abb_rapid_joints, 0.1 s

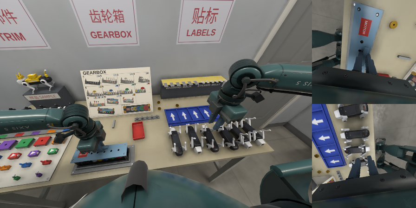R joints 124 70 -120 131 -80 85 -37, 331 -272 202, -1 0 -100, -100 -8 1, 21. L joints 97 53 -115 125 -99 72 -17, 356 200 84, 1 1 -100, 100 0 1, 11. Torso joints 398. Base. Head -8 42. Camera 112 -12 533, 74 -10 -67, -14 -99 0
T_ROB_R: MoveAbsJ [124.3,70.2,-119.7,131.4,-79.6,85.1,-36.9], vmax, fine, tool0;
T_ROB_R: g_MoveTo 21.4;
T_ROB_L: MoveAbsJ [97.2,52.7,-115.3,125.4,-98.8,71.7,-16.9], vmax, fine, tool0;
T_ROB_L: g_MoveTo 10.9;
Set_torso [398.1];
Set_base [0.0,0.0,0.0];
Set_head [-8.0,41.9];

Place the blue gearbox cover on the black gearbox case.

T_ROB_L: MoveAbsJ [96.4,52.4,-115.6,125.0,-99.7,71.1,-16.8], vmax, fine, tool0;
T_ROB_L: g_MoveTo 0.0;
Set_base [0.1,0.0,0.0];
Set_head [-8.0,41.8];
